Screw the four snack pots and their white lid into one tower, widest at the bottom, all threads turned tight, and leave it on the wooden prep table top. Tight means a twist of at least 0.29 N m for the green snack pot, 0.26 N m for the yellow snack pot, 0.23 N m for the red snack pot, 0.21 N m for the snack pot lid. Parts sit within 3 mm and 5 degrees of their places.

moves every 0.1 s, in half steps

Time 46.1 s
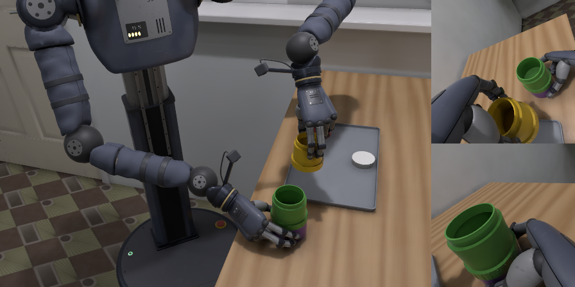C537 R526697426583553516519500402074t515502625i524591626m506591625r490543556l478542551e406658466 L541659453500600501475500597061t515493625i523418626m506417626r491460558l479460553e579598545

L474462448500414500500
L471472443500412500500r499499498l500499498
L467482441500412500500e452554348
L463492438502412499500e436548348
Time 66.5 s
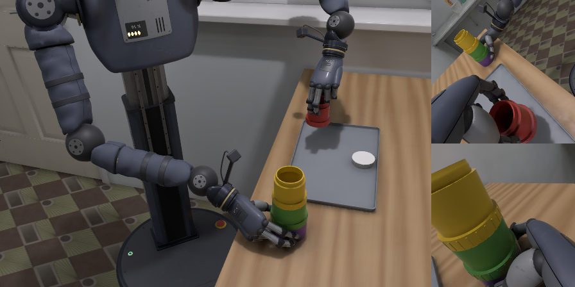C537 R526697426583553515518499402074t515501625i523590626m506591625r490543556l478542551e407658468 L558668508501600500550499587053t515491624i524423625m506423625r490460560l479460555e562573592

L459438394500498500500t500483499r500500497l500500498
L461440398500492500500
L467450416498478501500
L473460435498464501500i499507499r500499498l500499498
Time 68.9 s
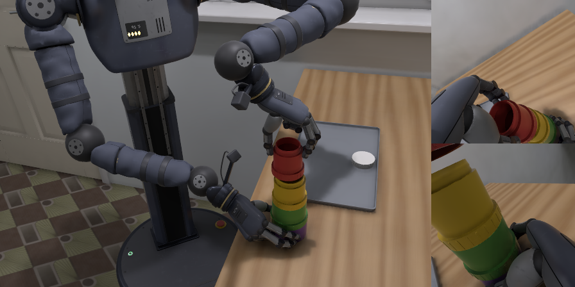C537 R526697426583553515518499402074t515501625i523590626m506591625r490543556l478542551e407658468 L527642426500600500401500513053t515491624i524423625m506423625r490457556l478458551e559589484

L503506498498500501500t502474496i499511498m500513497r500500501e500496500
L508510498t502468495i499514498m500516496e505490504
L506514499t503467494i499515497m500517496e500494500
L503516501m499517495e500496500
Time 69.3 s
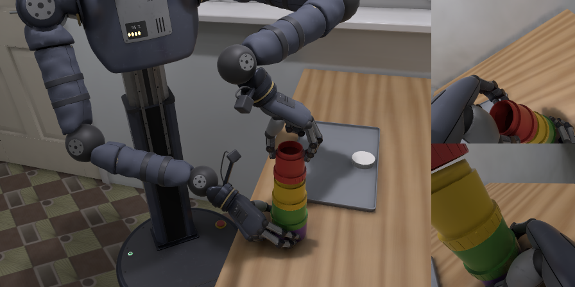C537 R526697426583553515518499402074t515501625i523590626m506591625r490543556l478542551e407658468 L528645426500600500401500513052t515491624i524424625m507423625r490457556l478458551e560587485

L498516501i498515497r500500499e499492498
L498514501500502500500e499488498
L499508498500520500500e508480507
L499504498500542500500e519478522
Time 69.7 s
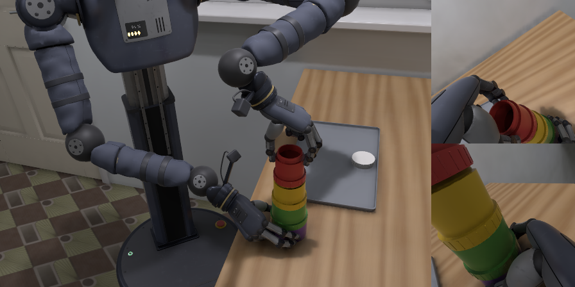C537 R526697426583553515518499402074t515501625i523590626m506591625r490543556l478542551e407658468 L528647426500600499403500522052t516491624i523423625m506424625r490457556l478458551e560585485

L501504497500568500500
L501504497500590500500
L499506498500600500500
L499506498500602500500t500467494
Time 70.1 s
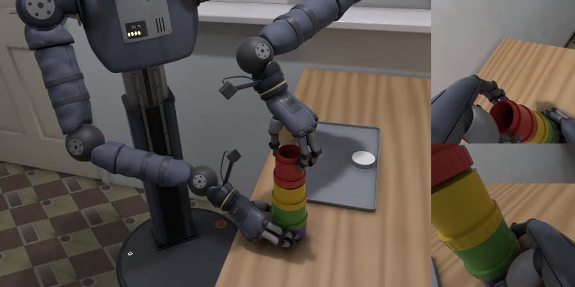C537 R526697426583553515518499402074t515501625i523590626m506591625r490543556l478542551e407658468 L527647425500600500436500577052t516491624i523424625m505424625r490457556l478458551e569582497

L499504498500602500500
L497504499500602500500e534494573
L497504499498594501500
L497506499498584501500
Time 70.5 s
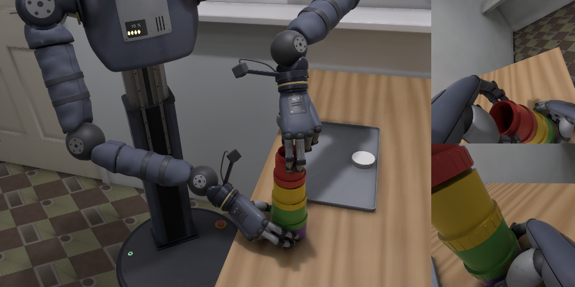C537 R526697426583553515518499402074t515501625i523590626m506591625r490543556l478542551e407657468 L527647425500600500501500600052t515491624i523424625m505424625r490457556l478458551e575581511

L500506500500578500500
L500504500500574500500
L499504498498570501500
L499504498498568501500
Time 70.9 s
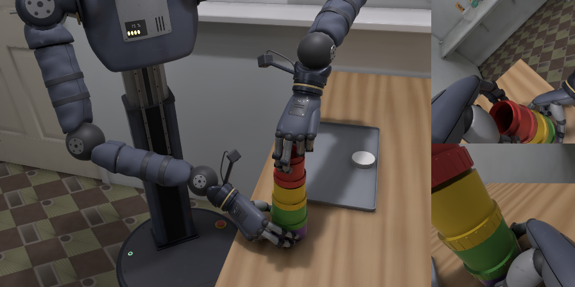C537 R526697426583553515518499402074t515501625i523590626m506591625r490543556l478542551e407657468 L526647425500600500552500586052t515491624i523424625m506424625r490457556l478458551e576580514

Re500502500 L500504500498570501500e495512482
L500504500500572500500
L499504498500578500500
L498506501500590500500
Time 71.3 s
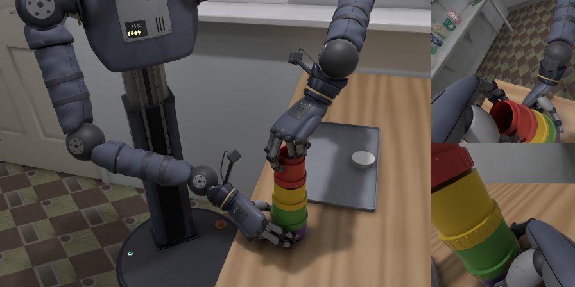C537 R526697426583553515518500402074t515501625i523590626m506591625r490543556l478542551e407658468 L526647425501600500589500546052t516491624i523424625m506424625r490457556l478458551e574584508

L499506503500600500500e467524433
L499506503501604502500
L498504501501604502500
L498504501502602499500e442504416
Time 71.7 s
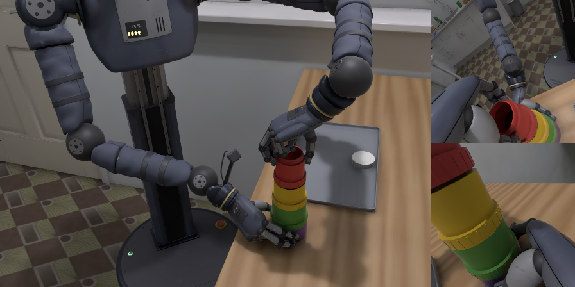C537 R526697426583553515518500402074t515501625i523590626m506591625r490543556l478542551e407658468 L526647426500600499596500473052t516491624i523424625m506424625r490457556l478458551e566589493

L499504503502602499500t499467494
L501504502500604500500e438496429
L501504502500604500500
L501504502501602497500
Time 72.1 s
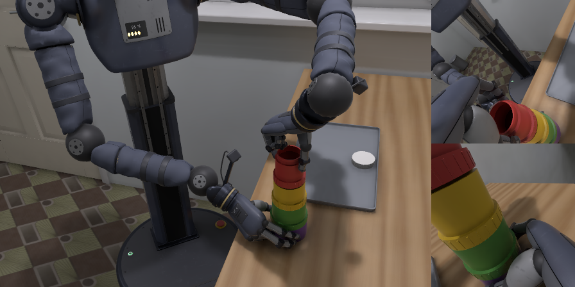C537 R526697426583553515518499402074t515501625i523590626m506591625r490543556l478542551e407658468 L526647427499600499552499414052t515491624i523424625m506424625r490457556l478458551e554588479

L501504502501590497500e458490462
Rt499530498i500485500 L502504499502570499500
L502504499502546499500e482482485
hold
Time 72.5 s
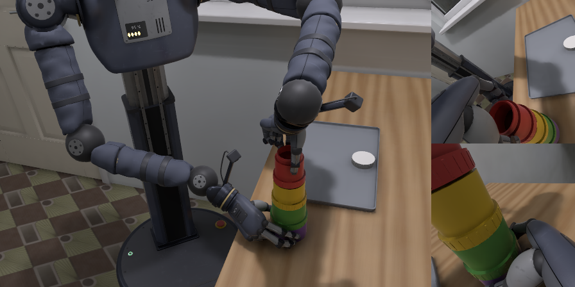C537 R526697426583553515518500402074t515501625i524590626m506591625r490543556l478542551e407658468 L527647427500600500510500401052t515491624i523424625m506424625r490457556l478458551e548585474

L500504500500506500500
hold
L499504498
L500500500500500500500
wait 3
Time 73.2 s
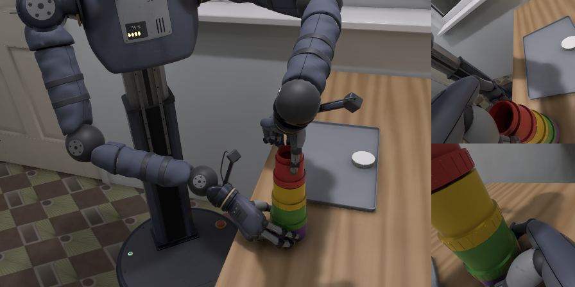C537 R526697426583553515518500402074t515501625i524590626m506591625r490543556l478542551e406658468 L527647427500600500510500400052t514491624i523424625m506424625r490457556l478458551e548584474

L499502498t500480498i499509499m501510498
Lt500497500i500502500m500502500
Lt500501500i500499500m500499500
Lt500502500i500498500m499498500
Lt500503500i500496500m500497500
Lt500505500i500492500m500492500r500501501l500501501
Lt500506500i500488500m500488500r500501502
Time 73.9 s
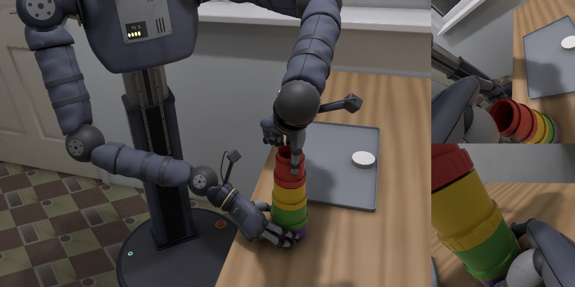C537 R526697426583553515518500402074t515501625i524590626m506591625r490543556l478542551e406658468 L527648427500600500510500400062t515495625i524418626m506419625r490457556l478459551e547584473

Rt501530499 Lt500502500i500491500m500491500r500502506l500501504
Li500496500r500501504l501501504
Lm501499500r500503504l501501506
Lt500499500r500502503
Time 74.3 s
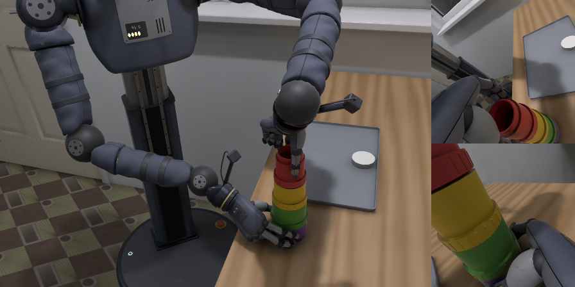C537 R526697426583553515518500402074t515501625i524590626m506591625r490543556l478542551e406658468 L527648427500600500510500400073t515497624i524410626m506410625r490460561l479460556e547584473

L499498498r500501503l500500504
L500498496500490500500l500500502
L500500496500466500500r500500502
L501502497500438500500r500499501
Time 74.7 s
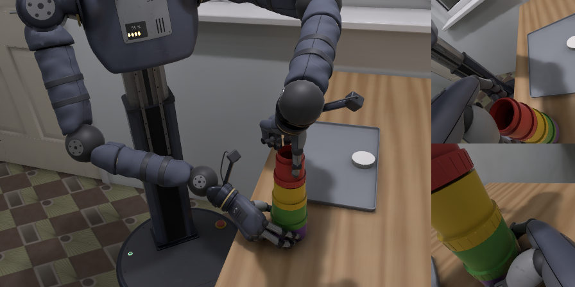C537 R526697426583553515518500402074t515501625i524590626m506591625r490543556l478542551e407658468 L526647426500600500521500402072t515497624i524410626m507410625r490461564l478461559e548585474

L502500499500410500500r500499501e538506531
L503500501498392501500r500499501
L503500501498386501500
L501500502499386503500e572500579
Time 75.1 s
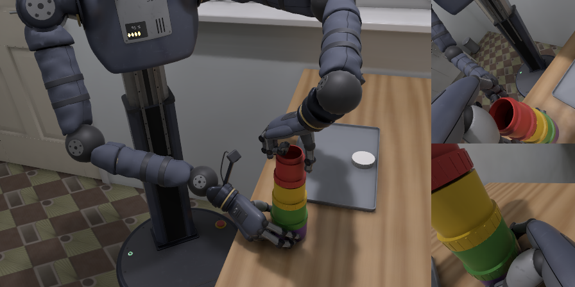C537 R526697426583553515518500402074t515501625i524590626m507591625r490543556l478542551e406658468 L527648426501600499581499442072t515497624i524410626m507410625r490460566l479461559e559587484

L501498502499386503500
L500498500500386500500
L500500500500384500500e556484592
Rt502531498i498485500 L498498501498392501500
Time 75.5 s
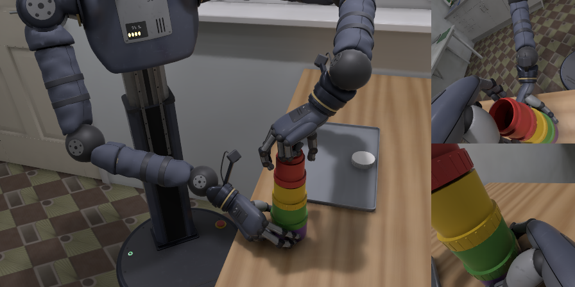C537 R526697426583553515518500402074t515501625i524590626m507591625r490543556l478542551e406658468 L527648426501600501597499524072t515497624i524410626m507410625r490460566l479461559e571585502

L498498501497408502500e528470562
L498498501497420502500e515454544
L498500501498428501500
L498500501501436502500
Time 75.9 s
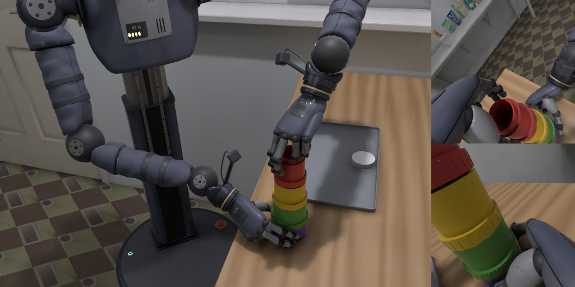C537 R526697426583553515518499402074t516501625i524590626m506591625r490543556l478542551e406658468 L527648426501600500565500576072t515497624i524410626m507410625r490460566l479461559e575577512

L498500501501440502500
L498500501500442500500e501496506
L498500501500440500500e505530504
L502500499500430500500e507556501
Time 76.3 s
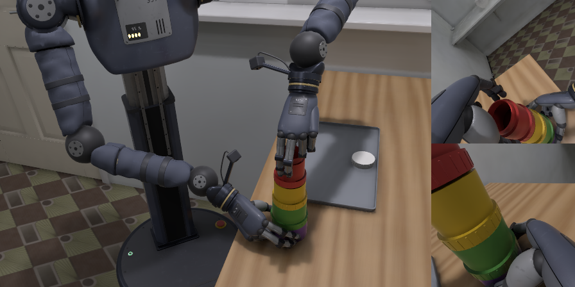C537 R526697426583553515518499402074t516501625i524590626m506591625r490543556l478542551e406659467 L526648426500600500527500596072t515497624i524410626m507410625r490460566l479461559e576576514

Re503496501 L503498496500420500500e499568487
L503500496500416500500e489560472
L499502498500414500500
L498498497499422498500t500493500i500507500m500507500
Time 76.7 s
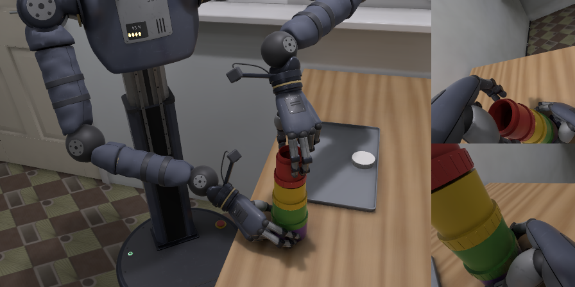C537 R526697426583553515518499402074t516501625i524590626m506591625r490543556l478542551e406658468 L527647426499600500467500594072t515497624i524410626m507410625r490460566l479461559e574587508

L497500499499440498500t500489500i500511500m500512500
L500500500500464500500t500489500i500511500m500512500
L501500502500484500500t500490500i500506500m500505500
Lt501501500i500500499m500501500
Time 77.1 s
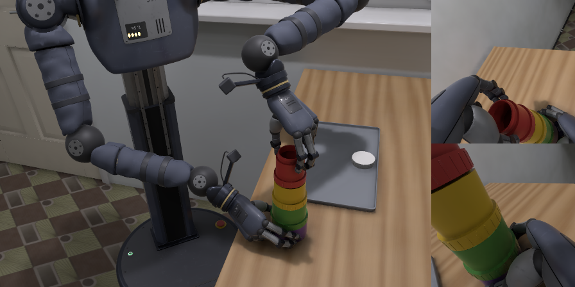C537 R526697426583553515518499402074t516501625i524590626m506591625r490543556l478542551e407658468 L527647426500600499440501580055t514489625i524420626m507419626r490460566l479461559e571589501

Lt501491499i499504499m499506498r500500499l500500499
Lt502479497i499510499m499512497r500500497l500500497
L499502498502506499500t503469494i499515498m499516496l501500497
L499504498502518499500r500500497
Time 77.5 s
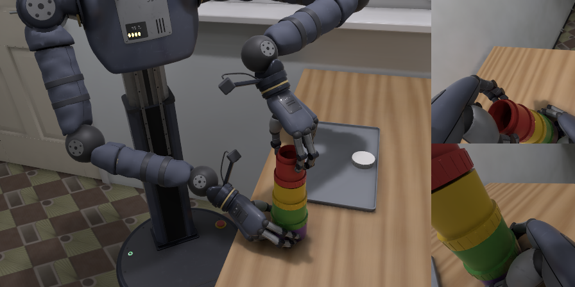C537 R526697426583553515518499402074t516501625i524590626m506591625r490543556l478542551e406658468 L527647426500600499440501580053t515488624i524421625m506419625r490460564l478461557e571589501

L500504500500536500500t502469494i499516498m500518496r500500497l501499498
L501506502501556502500m500517496l500499498
L501506502501574502500t501469493r500500497l500500498
L501506502500586500500t501468493r500500497l500500498
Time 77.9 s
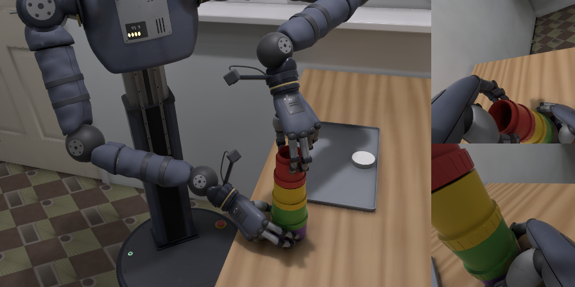C537 R526697426583553515518499402074t516501625i524590626m506591625r490543556l478542551e407658468 L527648426500600500476500597052t516488625i524422625m506420625r490460560l479460554e575588510

L501506502500592500500
L501506502500594500500r500499498l500499498
Rt500530498i499485500 L503506501500594500500
L502506499500594500500
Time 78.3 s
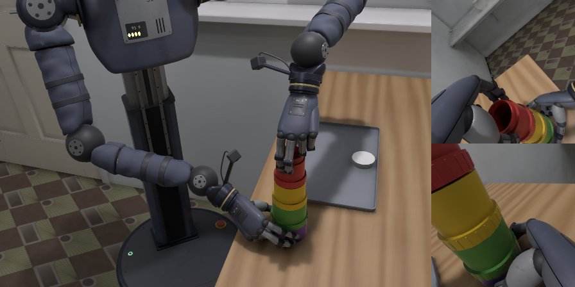C537 R526697426583553515518499402074t516501625i524590626m506591625r490543556l478542551e407658468 L527648426501600500542500591052t516488625i524422625m506420625r491459558l479459552e577587516

L502506499500596500500r499499499l500499499
L502506499500596500500
L502506499501596502500
L499506498501596502500t500469493r500499499
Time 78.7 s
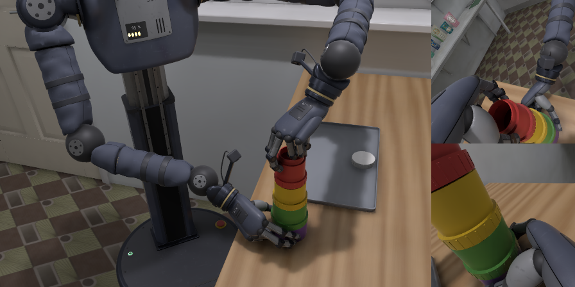C537 R526697426583553515518500402074t516501625i524590626m506591625r490543556l478542551e407658468 L527648426501600500591500542052t516488625i524422625m506420625r490458557l478458551e574592508

L499508498500594500500
L499506498500594500500
L500506500502596499500
L499506498502596499500
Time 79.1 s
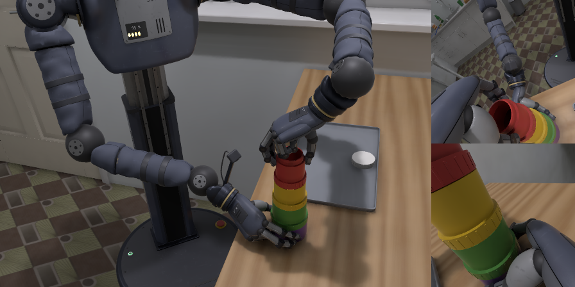C537 R526697426583553515518500402074t516501625i524590626m506591625r490543556l478542551e407658467 L527648426500600499597500474052t516488624i524422625m506420625r490458556l478458551e565595492

L499506498502592499500
L499506498501588497500
L499506498499576498500
L499504498500562500500t499469493r500499500
